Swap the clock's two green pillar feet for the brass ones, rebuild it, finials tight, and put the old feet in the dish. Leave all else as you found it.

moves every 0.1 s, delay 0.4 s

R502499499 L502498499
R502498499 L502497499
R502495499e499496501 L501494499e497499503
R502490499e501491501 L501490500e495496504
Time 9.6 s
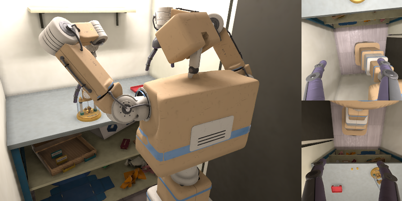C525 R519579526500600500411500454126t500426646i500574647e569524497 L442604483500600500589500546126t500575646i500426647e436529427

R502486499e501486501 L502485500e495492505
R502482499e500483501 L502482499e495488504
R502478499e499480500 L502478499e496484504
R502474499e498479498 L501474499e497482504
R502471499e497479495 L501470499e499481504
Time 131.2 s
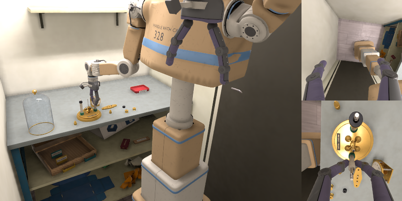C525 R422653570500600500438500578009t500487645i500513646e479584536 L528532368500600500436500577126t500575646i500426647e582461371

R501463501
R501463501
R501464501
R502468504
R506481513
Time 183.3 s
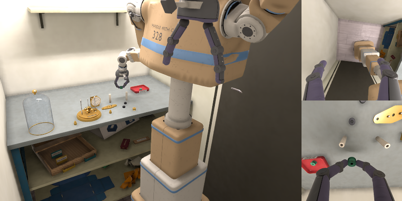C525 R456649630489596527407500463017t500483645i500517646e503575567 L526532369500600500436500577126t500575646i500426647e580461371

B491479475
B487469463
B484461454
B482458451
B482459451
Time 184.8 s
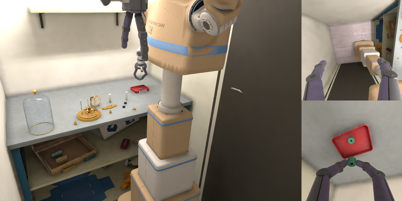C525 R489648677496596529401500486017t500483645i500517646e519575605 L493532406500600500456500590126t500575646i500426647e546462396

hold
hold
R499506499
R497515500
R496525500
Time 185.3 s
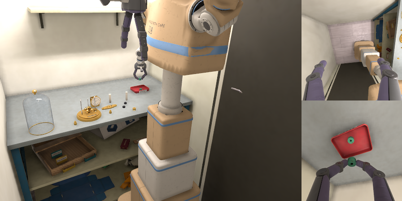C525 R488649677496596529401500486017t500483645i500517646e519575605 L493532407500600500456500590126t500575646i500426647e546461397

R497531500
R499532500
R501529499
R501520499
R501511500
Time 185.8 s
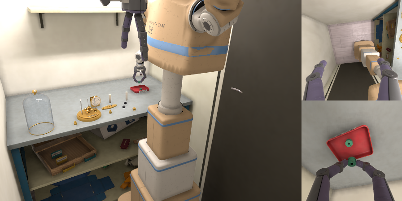C525 R486658677496596529401500486017t500483645i500517646e516575607 L493532407500600500456500590126t500575646i500426647e546461396

hold
hold
hold
hold
hold
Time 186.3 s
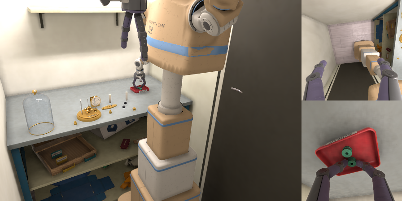C525 R486668677496596529401500486017t500483645i500517646e511574611 L493532407500600500456500590126t500575646i500426647e546461396

R501499500
hold
hold
Rt500512495i500483493
Rt500504498i500494498
Rt500499500i500501500
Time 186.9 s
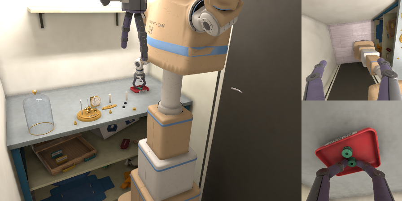C525 R486668677496596529401500486017t500483645i500517646e511574611 L493532407500600500456500590126t500575646i500426647e546461397

Rt500497500i500503500
Rt500495500i500505500
Rt500493500i500507500
Ri500505500
Rt500498500
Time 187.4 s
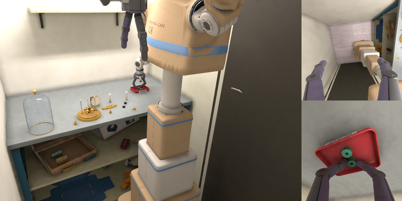C525 R486668677496596529401500486021t500481646i500519646e511574611 L493532407500600500456500590126t500575646i500426647e546461397

R500499500
Re503496506
Re507491512
R502499500e508488515
Re505486516
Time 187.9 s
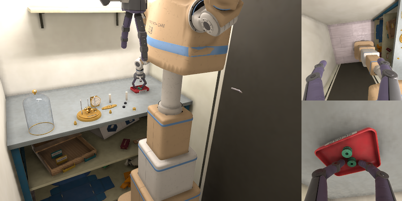C525 R486668677496596529401500486034t500475646i500525646e511574611 L493532407500600500456500590126t500575646i500426647e546461397

R502499500e504486516
Re502486516
Re501486515
R501496500i500500501e501486513
R502489499e509488508
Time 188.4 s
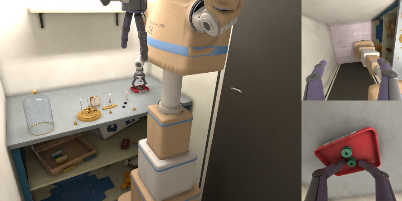C525 R486669678496596529401500486033t500475646i500525646e514568618 L493532407500600500456500590126t500575646i500426647e546461397

R502480496500502501500e520489502
R504469489500506501500e532489496
R507465479500511500500
R511473467500518500500
R514486457500524500500
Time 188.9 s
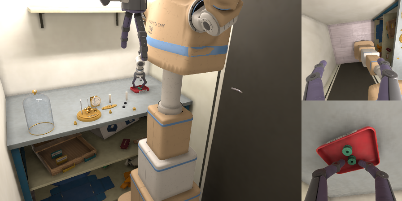C525 R486665677496596529401500487034t500475646i500525647e518562623 L493532407500600500456500590126t500575646i500426647e546461396

R515499452500527500500
R514507451500528500500
R514510450500528500500
R515511451500528500500
R515511451499527500500
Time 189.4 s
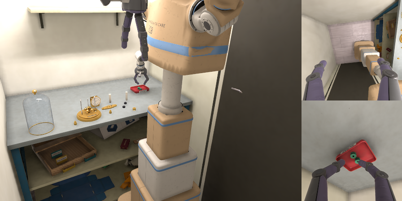C525 R493655660506596529402500520034t500475646i500525647e534563612 L493532407500600500456500590126t500575646i500426647e546461396

R514509456499524500500e505509470
R510506468500518500500
R507504480500512500500
R503502491500506500500
hold
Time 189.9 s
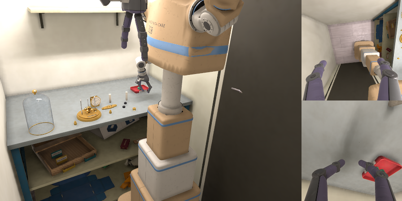C525 R502660635518596522423500564034t500475646i500525647e539570593 L493532407500600500456500590126t500575646i500426647e546461397

hold
hold
hold
hold
R501500501
hold
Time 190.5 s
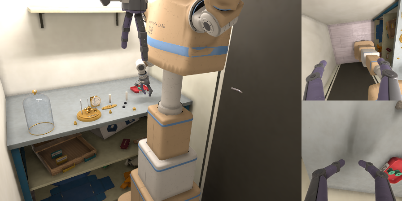C525 R504662630521596521431500572034t500475646i500525647e540571590 L493532407500600500456500590126t500575646i500426647e546462397

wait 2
B502505506
B506518520
B511533538
B514545552
B516552559
B516552558
B514544549
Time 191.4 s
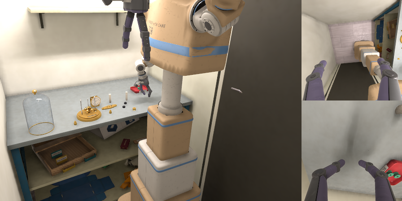C525 R500662625520596521428500569034t500475646i500525647e537571583 L497531403500600499453501588126t500575646i500426647e554462390

B510533537
B505516518
hold
hold
hold
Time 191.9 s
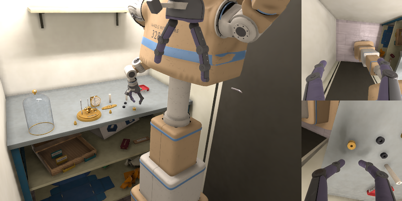C525 R485661589516596525416499554034t500475646i500525647e528571558 L525533368500600501437499578126t500575646i500426647e580461372

hold
hold
hold
hold
hold
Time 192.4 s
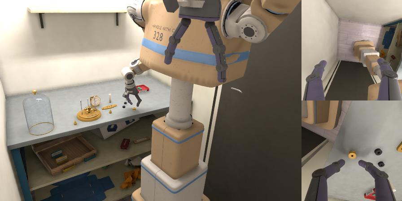C525 R483662587515596525415500553034t500475646i500525647e528571557 L527532369500600500435500576126t500575646i500426647e582462371

hold
hold
R499504501
R497509502
R497514502
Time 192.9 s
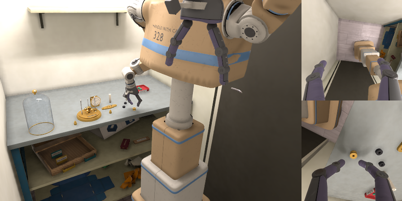C525 R483662587515596525415500553034t500475646i500525647e528571557 L528532368500600500435500576126t500575646i500426647e582462371

R499516502
R500513501
R501508501
hold
R501500500
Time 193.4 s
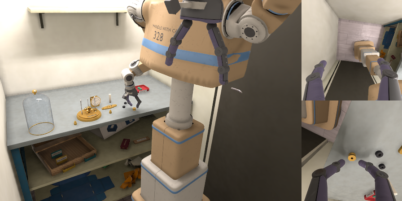C525 R482666587515596525415500553034t500475646i500525647e525572559 L528532368500600500436500576126t500575646i500426647e582462371

hold
hold
hold
hold
Rt500504501i500494500
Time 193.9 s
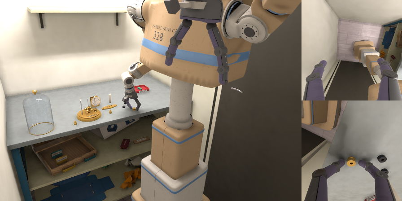C525 R482670587515596525415500553033t500475646i500525647e524572560 L528532368500600500435500576126t500575646i500426647e582462371

hold
Rt500505500i500494499
Rt500506500i500494500
Rt500506500i500494500
Rt500501500i500498500
Rt500506497i500491496
Rt500512495i500482492
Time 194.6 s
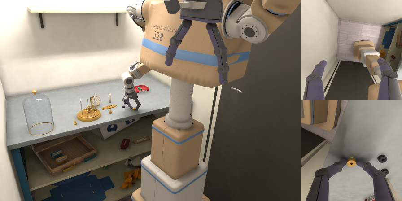C525 R482670587515596525415500553021t500481646i500518647e524572560 L528532368500600500436500576126t500575646i500426647e582462371

Rt500517493i500476489
hold
R500495501t500517493
R500487501
R499474500
R496461498499500500500
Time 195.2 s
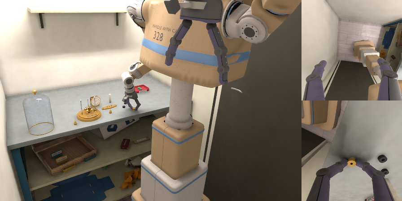C525 R482670587515596525415500553017t500483646i500516646e524572560 L528532368500600500436500576126t500575646i500426647e582462371

R490453497
R484451497500500500500
R478458494501500499500
R470467488
R460475485
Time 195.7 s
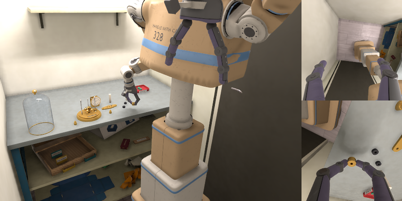C525 R480655587514596524415500553017t500483646i500516646e526575551 L528532368500600500435500576126t500575646i500426647e581462371

R454484485
R452491485
R450493484
R449494483e463501508
R451494483
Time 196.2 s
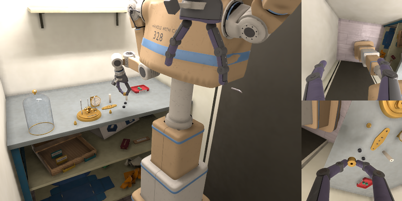C525 R463639580515596525415500553017t500483646i500516646e503585530 L527532367500600500436500576126t500575646i500426647e582462371

R450493483
R452493484
R451493484
R452494484
R452495483
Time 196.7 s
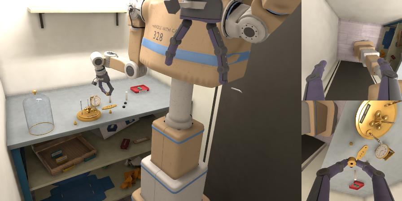C525 R438637570516595525415500553017t500483646i500516646e485585534 L527532368500600500436500576126t500575646i500426647e582462371

R452496483
R458498486
R473502491
R485504495
R495502497
